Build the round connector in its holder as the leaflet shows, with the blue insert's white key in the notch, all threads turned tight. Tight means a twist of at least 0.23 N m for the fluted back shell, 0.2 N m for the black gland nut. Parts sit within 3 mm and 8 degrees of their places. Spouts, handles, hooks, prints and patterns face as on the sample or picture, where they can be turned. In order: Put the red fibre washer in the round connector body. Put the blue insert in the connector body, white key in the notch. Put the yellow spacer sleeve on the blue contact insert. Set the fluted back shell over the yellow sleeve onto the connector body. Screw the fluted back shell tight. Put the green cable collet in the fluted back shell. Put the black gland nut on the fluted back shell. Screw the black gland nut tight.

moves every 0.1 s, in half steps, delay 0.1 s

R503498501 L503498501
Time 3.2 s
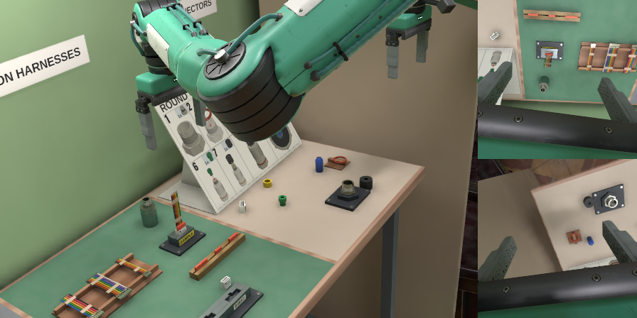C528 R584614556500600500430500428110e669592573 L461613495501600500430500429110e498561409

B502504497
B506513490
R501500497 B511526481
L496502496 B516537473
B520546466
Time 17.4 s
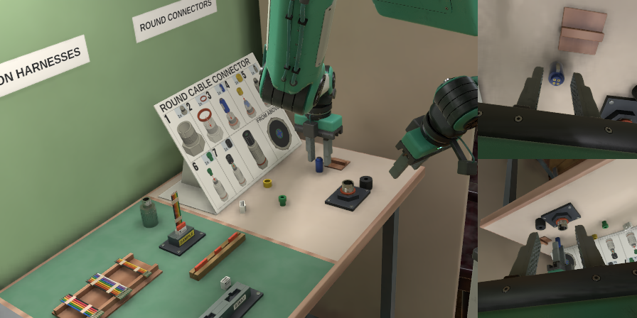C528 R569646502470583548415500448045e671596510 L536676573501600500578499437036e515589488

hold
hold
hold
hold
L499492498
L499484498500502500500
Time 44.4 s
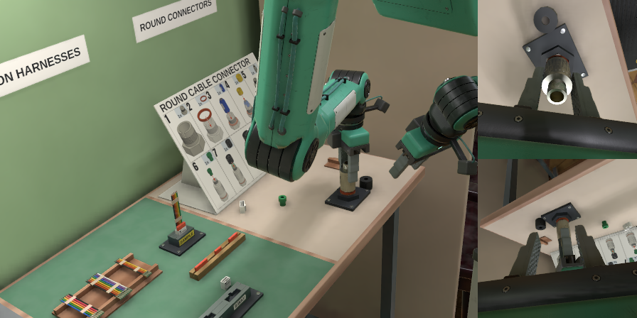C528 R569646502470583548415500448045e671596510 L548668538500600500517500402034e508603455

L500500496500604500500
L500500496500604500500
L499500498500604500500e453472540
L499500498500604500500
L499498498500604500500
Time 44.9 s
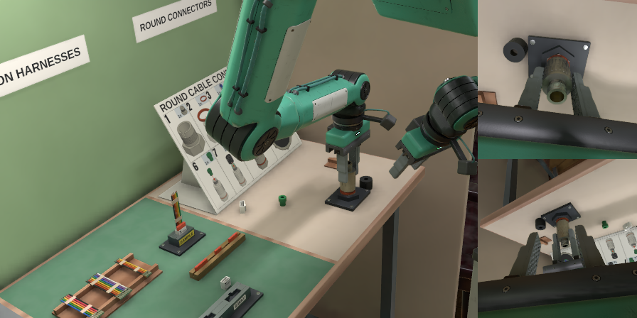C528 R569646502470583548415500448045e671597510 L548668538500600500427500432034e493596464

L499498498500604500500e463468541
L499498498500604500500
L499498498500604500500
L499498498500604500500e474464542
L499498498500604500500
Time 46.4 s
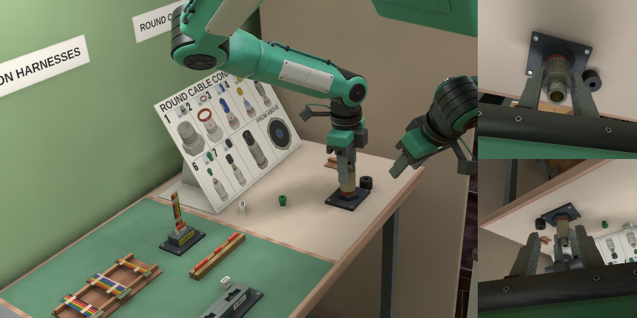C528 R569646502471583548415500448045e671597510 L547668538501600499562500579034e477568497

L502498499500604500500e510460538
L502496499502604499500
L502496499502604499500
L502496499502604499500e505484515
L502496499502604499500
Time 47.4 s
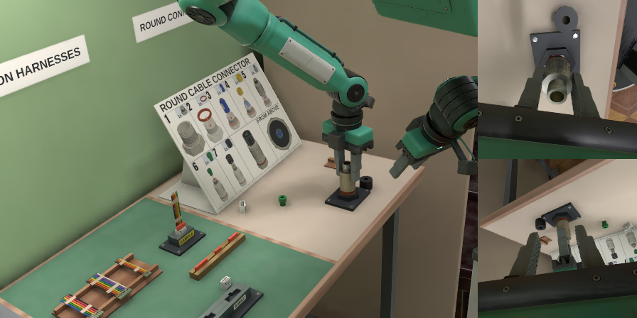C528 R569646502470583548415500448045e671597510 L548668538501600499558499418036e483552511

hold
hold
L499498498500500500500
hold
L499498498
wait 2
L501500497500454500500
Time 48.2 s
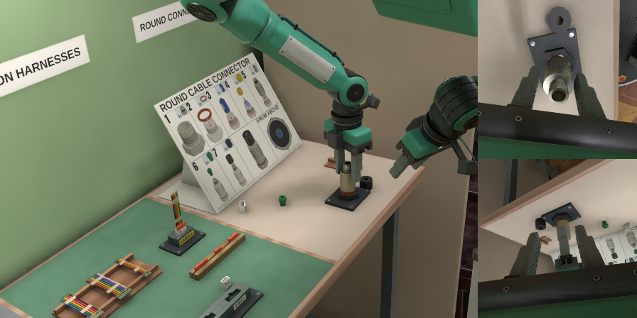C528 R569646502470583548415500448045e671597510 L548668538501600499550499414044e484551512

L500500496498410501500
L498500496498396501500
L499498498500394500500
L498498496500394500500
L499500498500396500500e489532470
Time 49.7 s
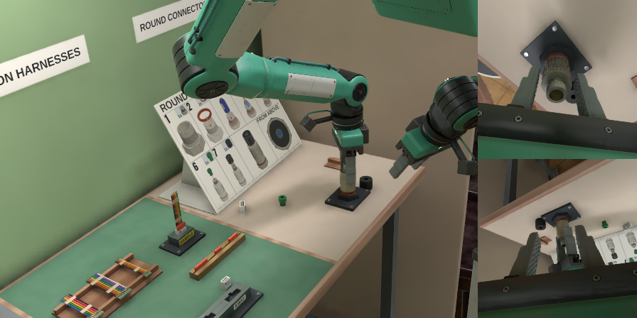C528 R569646502470583548415500448045e671597510 L548668538501600499486501599044e479579486

L501500497500394500500
L501500497500394500500
L498500496500394500500
L499498498500394500500e525530465
L501498497500396500500
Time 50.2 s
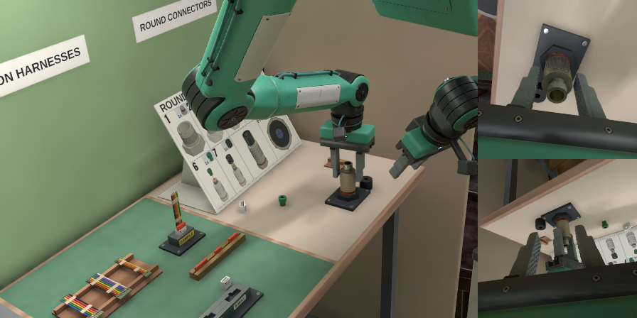C528 R569646502470583548415500448045e671596510 L547669538501600499409501541044e484589474

L502500499500396500500
L501500497498394501500
L501498497500394500500e538528465
L501500497501396502500
L501500497501396502500
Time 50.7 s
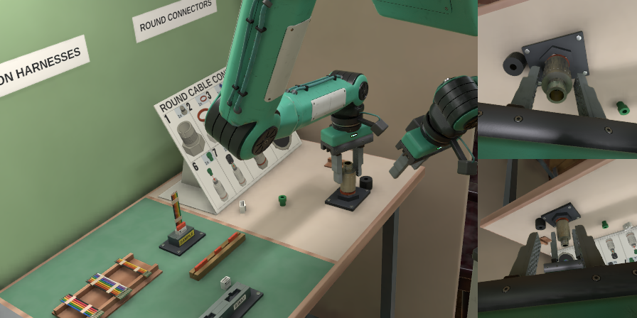C528 R569646502470583548415500448045e671596510 L548669538501600499417500444044e494597464

L501500497500394500500e550524466
L501498497500394500500
L499498498501396502500
L499498498501396502500e560514472
L501498497500396500500
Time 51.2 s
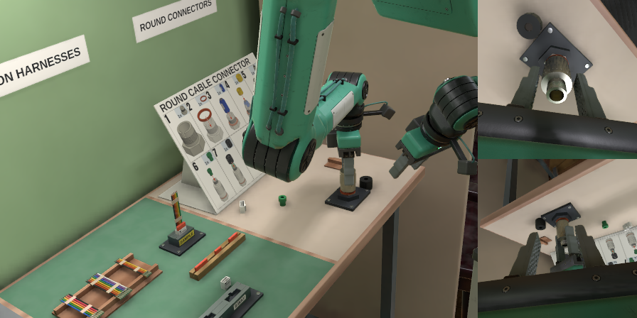C528 R569646502471583548415500448045e671597510 L547669538501600499503499400044e508603454

L502500499500396500500
L501500497501394502500
L501498497501402502500e590502479
L501498497501440502500
L501498497501480502500
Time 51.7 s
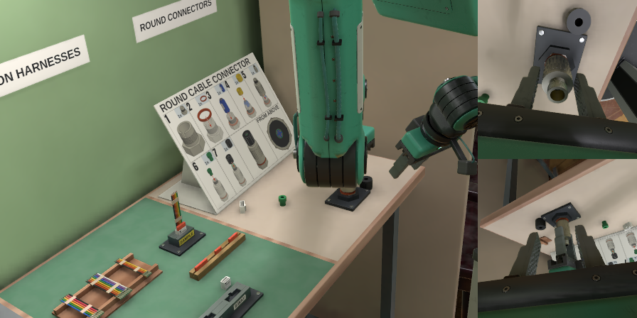C528 R569646502471583548415500448045e671596510 L547669538501600499585499447044e529605447

hold
L499498498500502500482
L499498498
L501498497500500500500
hold
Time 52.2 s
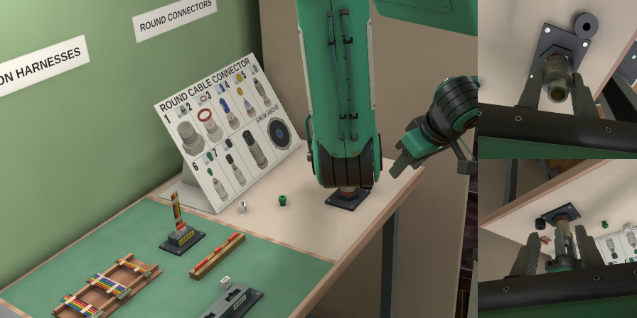C528 R569646502470583548415500448045e671596510 L547669538501600499589499455034e532605446

hold
hold
L502498499500544500500
L500498500500588500500
L500498500501604497500e427500519
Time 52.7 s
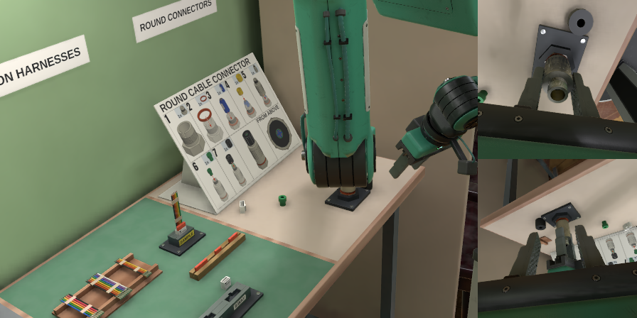C528 R569646502470583548415500448045e671596510 L547669538500600499577500436034e529605447

L501498497501604497500
L501498497500604500500
L504498498500604500500e432486530
L504498498499604498500
L503498496499604498500
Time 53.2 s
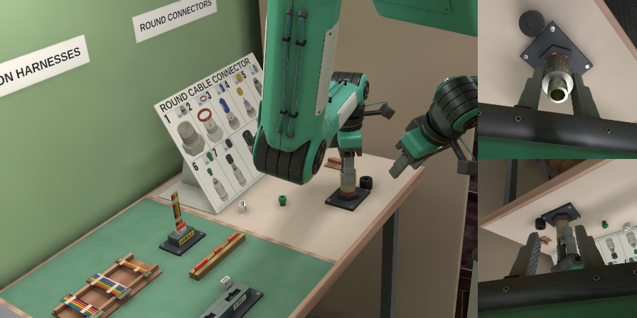C528 R569646502470583548415500448045e671596510 L547669538500600500488500401034e510604453

L503498496501604497500
L503498496499606498500e445476537
L503498496499606498500
L503498496499604498500
L502498495500604500500e457472540
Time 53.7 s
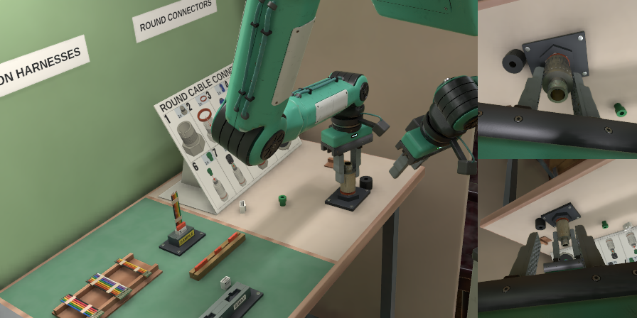C528 R569646502471583548415500448045e671596510 L547669538501600500410500457034e495598462

L502498495500604500500
L502498495498604501500
L500498496498604501500
L500498496497604499500e471464544
L500498496500604500500
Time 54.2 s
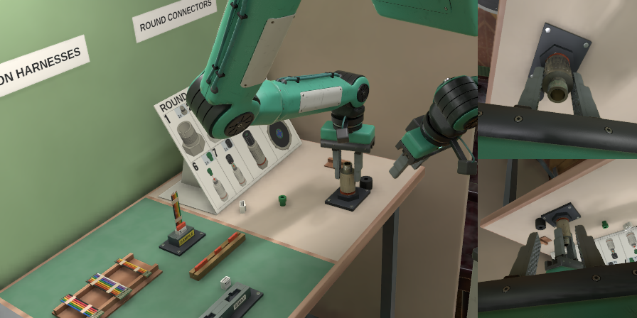C528 R569646502470583548415500448045e671597510 L548669538501600500415500553034e485590473

L500498496500604500500
L500498496498604501500
L499498498499604503500
L499498498501604502500e488460547
L499498498500604500500
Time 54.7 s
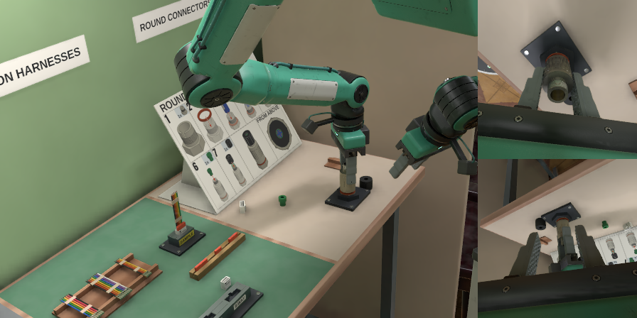C528 R569646502470583548415500448045e671597510 L548669538501600500498500600034e480580484

L499498498500606500500
L499498498500606500500
L500498500500604500500
L500498500502604499500
L500498500503604501500e505460540
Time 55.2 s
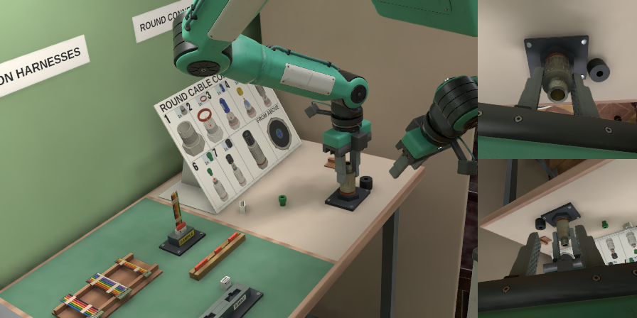C528 R569646502470583548415500448045e671597510 L548669537501600499583500556034e478570495

L500498500503604501500
L501498502502606499500
L503496501502606499500
L503496501502600499500
L503496501504580498500
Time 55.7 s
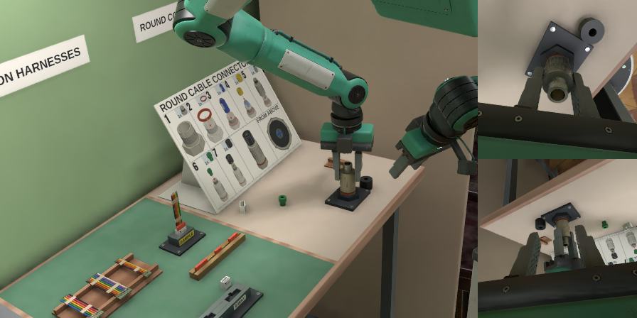C528 R569646502471583548415500448045e671597510 L547669537500600499592499460034e480560504

L503496501504556498500
L503496501502528499500
L504496500502508499500
hold
hold
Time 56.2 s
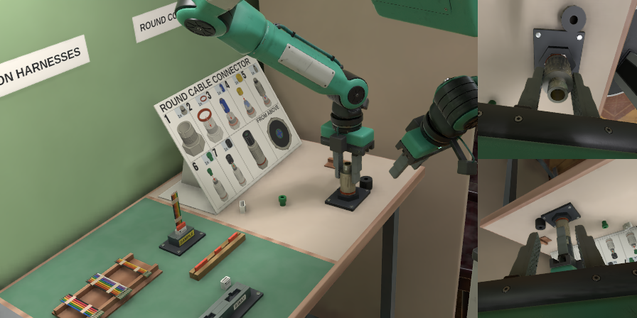C528 R569646502470583548415500448045e671597510 L547669537500600499572499431034e481556508

L503496501502500499510
L503496501502500499509
hold
hold
L501498497499478498500
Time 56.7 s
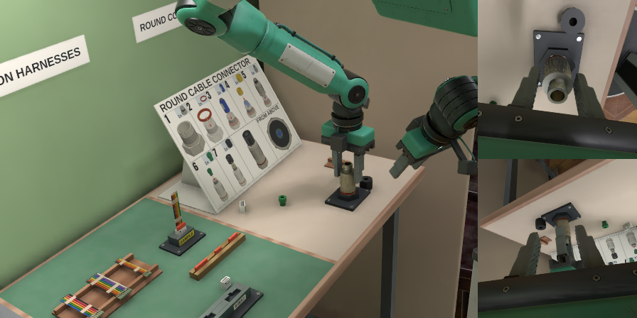C528 R569646502470583548415500448045e671597510 L548669538500600500572500431043e481556508

L501498497499438498500e493516486
L501500497500412500500
L501500497500406500500
L499498498500406500500
L499498498498406501500
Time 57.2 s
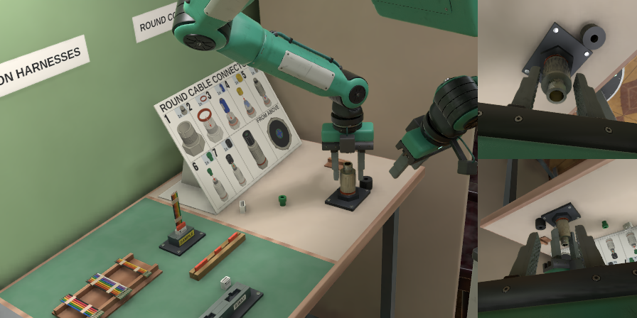C528 R569646502470583548415500448045e671597510 L548669538501600500600499490043e479561503

L498500496498406501500
L498500496500404500500e496530471
L499498498500404500500
L501498497500406500500
L501500497500428500500
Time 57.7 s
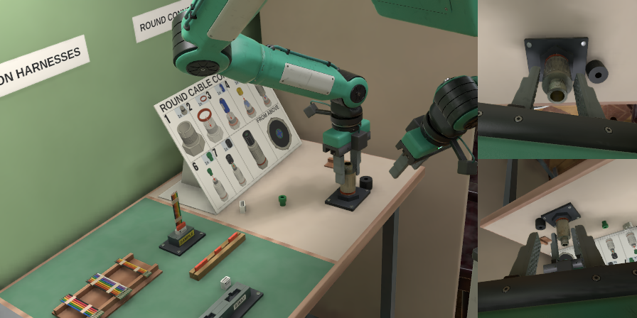C528 R569646502470583548415500448045e671597510 L548669538501600499569500573043e478570495

L499500498501466502500
hold
L501498497500500500500
L501498497500500500483
hold
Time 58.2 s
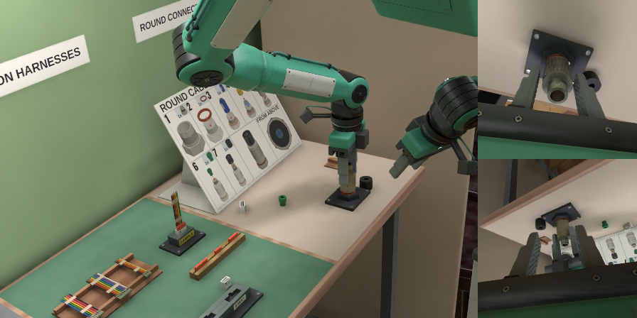C528 R569646502470583548415500448045e671597510 L548669538500600500549500587043e478574491

hold
hold
L501498497500522500500
L501498497500558500492
L501498497500582500500
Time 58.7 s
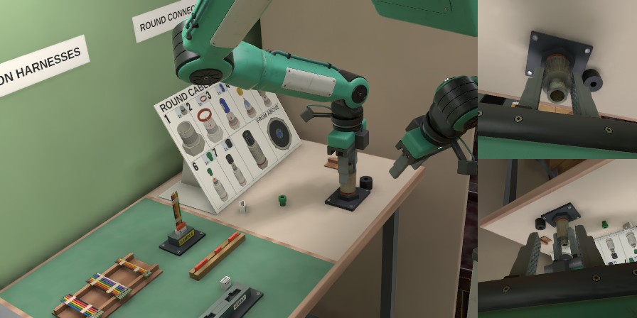C528 R569646502470583548415500448045e671597510 L548669538500600500560500580034e478573492

L502498499500590500500
L502498499502592499500e505464536
L501498497502592499500
L501498497502590499500
L502498499500590500500
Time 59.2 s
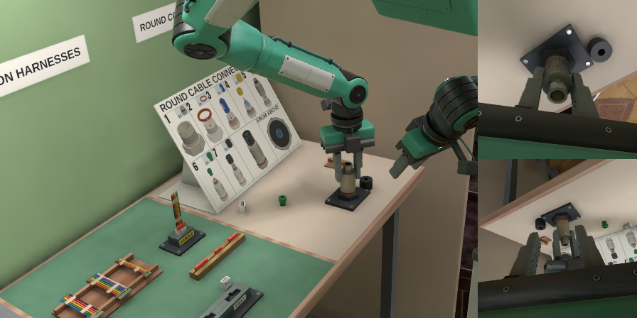C528 R569646502471583548415500448045e671596510 L548669538500600500600500507034e479564500

L502498499500580500500
L502498499502564499500
L501498497502540499500
L502498499502516499500
hold
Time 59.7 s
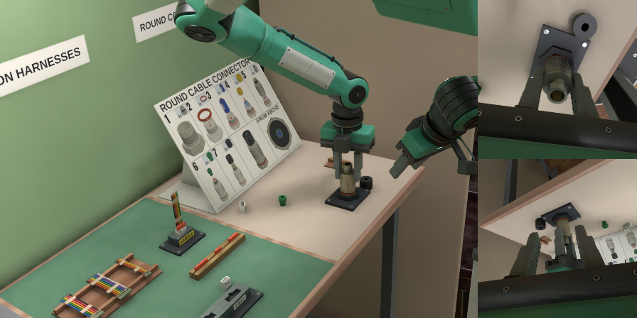C528 R569646502470583548415500448045e671596510 L548669538500600499587500451034e481558506

hold
L502498499501500497510
hold
hold
hold
L498498496500476500500
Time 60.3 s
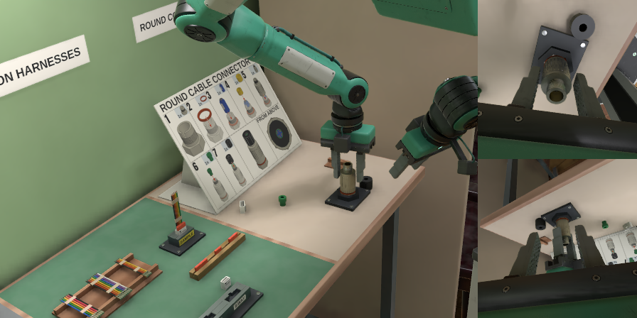C528 R569646502470583548415500448045e671596510 L548669538501600499587499451044e480558506

L498498496498436501500
L499500498498406501500e492528475
L499500498500398500500
L501498497500398500500
L498498496500398500500
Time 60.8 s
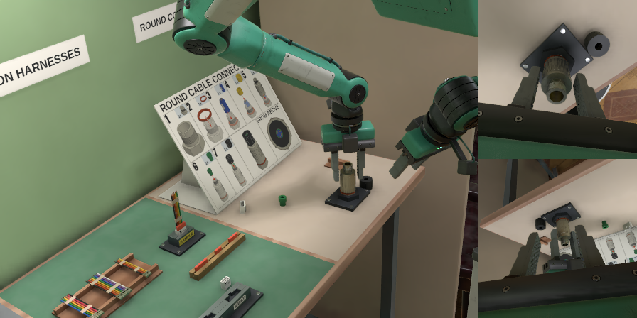C528 R569646502470583548415500448045e671597510 L548669538501600499599499510044e479564501

L499500498500398500500
L499500498498396501500e502532468
L501498497498420501500
L501498497501462502500
hold
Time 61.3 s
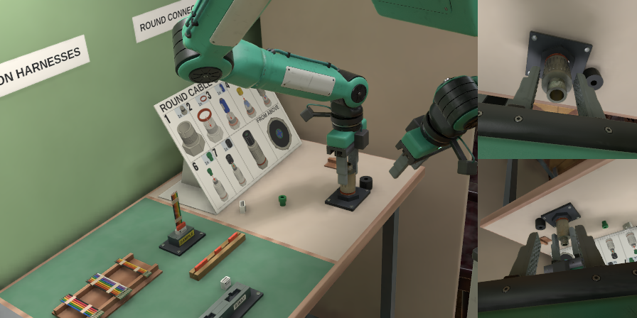C528 R569646502471583548415500448045e671596510 L548669538501600499553500585044e478573492

L499500498
L499500498500502500483
hold
hold
hold
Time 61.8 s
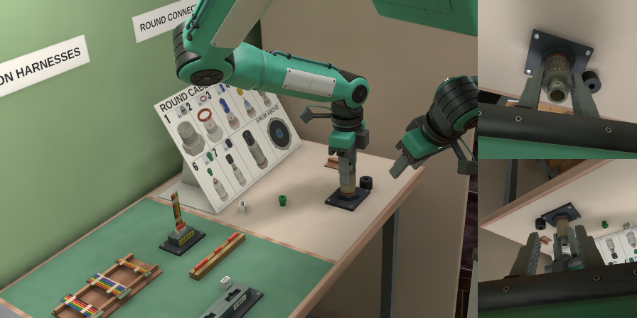C528 R569646502470583548415500448045e671596510 L548669538500600499550500587034e478573491

L501498497500520500500
L501498497500558500492
L501498497500584500500
L501498497500590500500
L502498499502590499500
